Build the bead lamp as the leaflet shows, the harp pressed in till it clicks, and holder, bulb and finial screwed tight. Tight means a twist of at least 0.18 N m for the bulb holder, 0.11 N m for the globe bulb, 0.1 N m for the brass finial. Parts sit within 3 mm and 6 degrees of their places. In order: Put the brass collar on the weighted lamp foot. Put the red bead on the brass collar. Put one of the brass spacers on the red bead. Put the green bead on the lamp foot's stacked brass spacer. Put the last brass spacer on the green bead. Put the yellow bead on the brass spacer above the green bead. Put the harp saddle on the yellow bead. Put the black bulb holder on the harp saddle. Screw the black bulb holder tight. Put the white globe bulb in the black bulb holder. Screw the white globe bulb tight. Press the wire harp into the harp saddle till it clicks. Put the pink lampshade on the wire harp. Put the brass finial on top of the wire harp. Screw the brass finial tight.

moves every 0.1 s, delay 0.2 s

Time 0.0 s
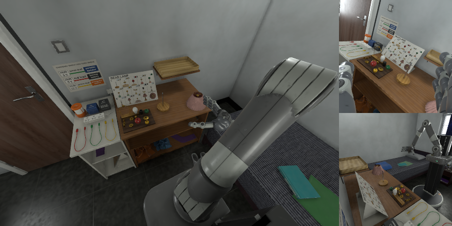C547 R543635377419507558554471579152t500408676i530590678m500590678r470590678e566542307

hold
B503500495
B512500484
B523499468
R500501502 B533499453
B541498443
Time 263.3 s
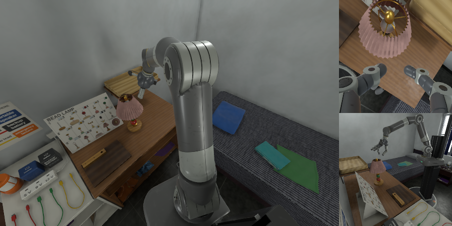C547 R456632418464591520514484598032t500471676i530625657m500526678r470625657e510535316

R522541517506488514500
R518547519506488514500
R515550520505488514500
R510551522505488514500e535548551
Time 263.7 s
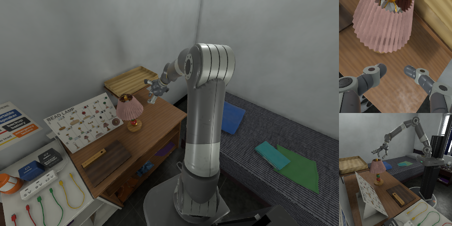C547 R466647423444580520500475597032t500471676i530625657m500526678r470625657e523539325

R505552524504488514500e522554550
R497552524503489513500e505558549
R489551525503489512500e493561546
R482548525503491510500e491563540
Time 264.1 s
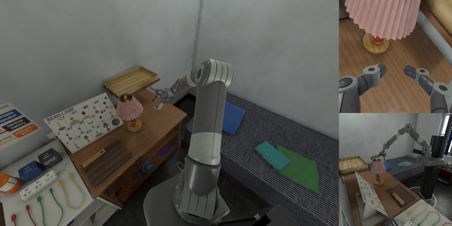C547 R469669433426566513487468594032t500471676i530625657m500526678r470625657e536558346

R477546525502493508500
R474543524502494507500
R470539523502494506500
R469536518501496505500
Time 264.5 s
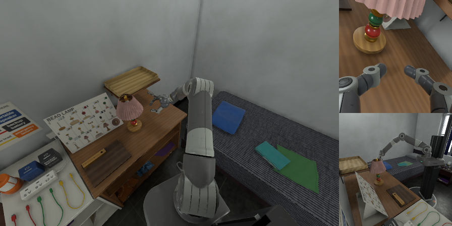C547 R461689444417555504479463590032t500471676i530625657m500526678r470625657e533586363

R467533512501497504500
R468528505501498503500
R469524500
R472520497
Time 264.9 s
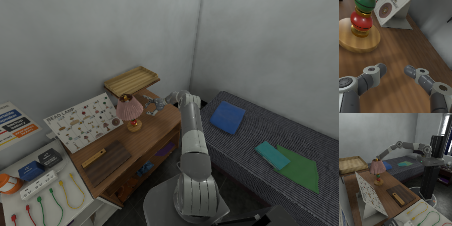C547 R448704450413549498475460588032t500471676i530625657m500526678r470625657e525613370

R474516495
R477514494
R479513494
R487508496
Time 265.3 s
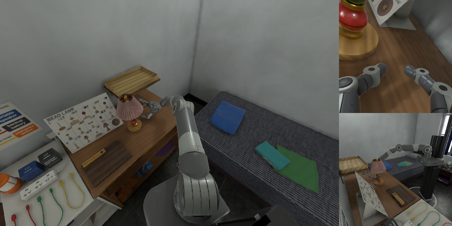C547 R436712449413548498475459588032t500471676i530625657m500526678r470625657e518624371

R495502499
hold
hold
hold
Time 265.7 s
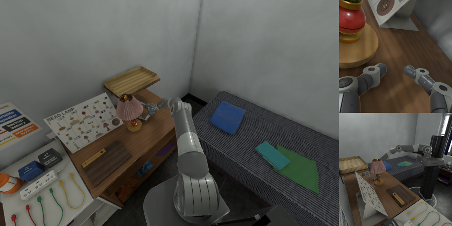C547 R431715448413548498476459588032t500471676i530625657m500526678r470625657e515626371

hold
R499499494
R497499489
R496499487
R496500487
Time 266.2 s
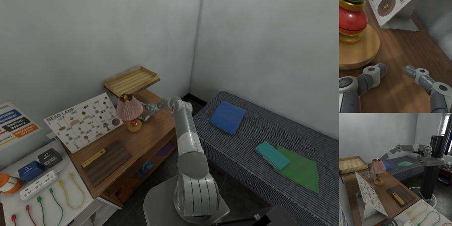C547 R431715446413548498476459588032t500471676i530625657m500526678r470625657e516625371

R496499487
R495499486
R493498484499499501500t500495501
R493499483t500493502
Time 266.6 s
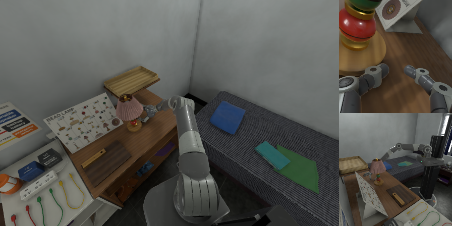C547 R430715441413549499476459588027t500476675i530625657m500526678r470625657e518619370

R491500481t500491503
R491500481t500489503
R492500483t500487503
R494500485t500487503
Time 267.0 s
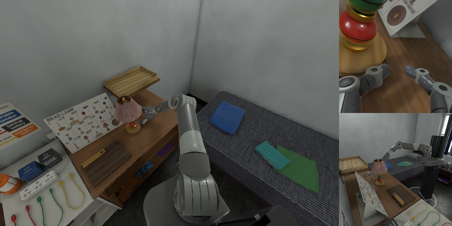C547 R427715435412548499476458588025t500478674i530625657m500526678r470625657e519615370

R497501489t500486503
Rt500486503
Rt500486503
Rt500485503
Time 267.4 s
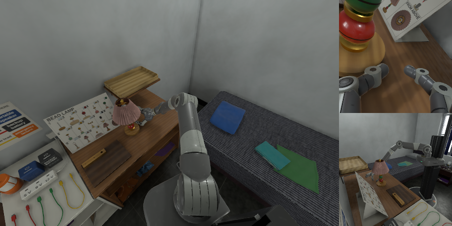C547 R426714432412548499476459588028t500475675i530625657m500526678r470625657e521612370

R498501496t500481503m500504500
R501501504t500470502m500512500
R507500511t500460500m500518500
R520495514t500462498m500515500
R531487513t500470497
R541481510499501499500e516484499
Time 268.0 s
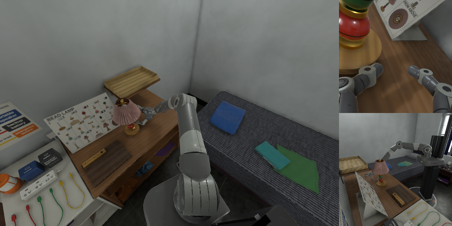C547 R428714435412548498476459588055t500458676i530625657m500537678r470625657e520614370

R545477507498501498500t500508501e516476497
R546477501497501497500t500519502e517472495
R546477496495501495500t500520502e519470493
R546477491494501494500e516467491
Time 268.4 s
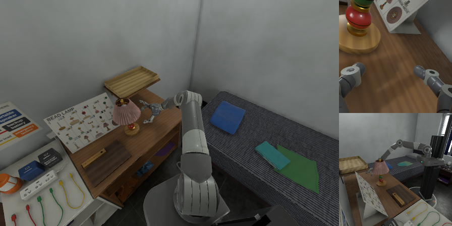C547 R444706439413549498476461589090t500432674i530625657m500545678r470625657e526607370

R546477489494501493500t500506500
R544477489493500493500
R541479490493500494500
R533484491495500495500
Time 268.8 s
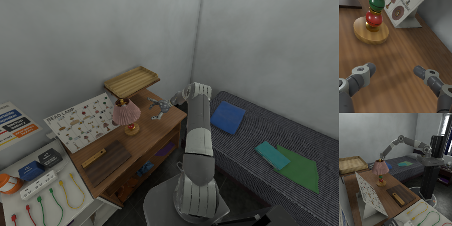C547 R464697436417556497476469592071t500451676i530625657m500545678r470625657e534592365

R523488494496500496500
R511494497
hold
R500500500
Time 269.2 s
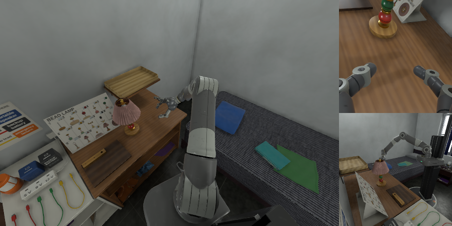C547 R479689432422562494475478594070t500452676i530625657m500545678r470625657e537583361

hold
hold
hold
hold
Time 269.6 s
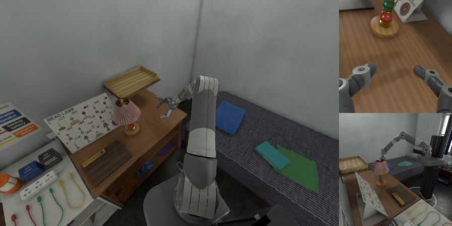C547 R480689432422562493474479594070t500452676i530625657m500545678r470625657e537583361

hold
hold
hold
hold
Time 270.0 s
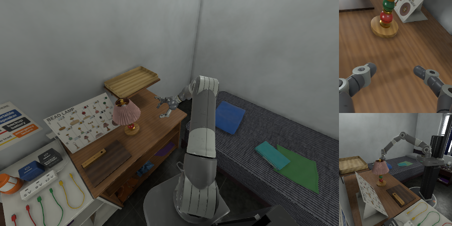C547 R480689432422562493474479594070t500452676i530625657m500545678r470625657e537583361

hold
hold
hold
hold
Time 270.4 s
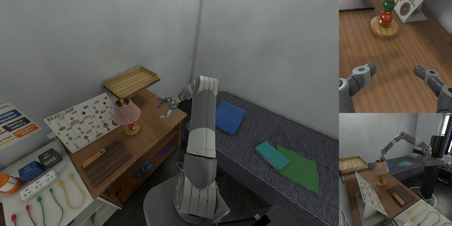C547 R480689432422562493474479594070t500452676i530625657m500545678r470625657e537583361

done
